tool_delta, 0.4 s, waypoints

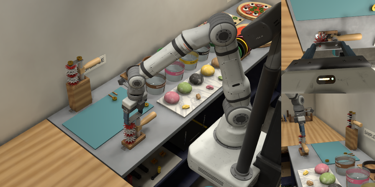R -28 1032 1123, -7 100 6, 66 0 75, 81. Base. Camera 1190, 0 63 78, 100 0 0

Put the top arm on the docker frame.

R499500508500500500491 B500500500
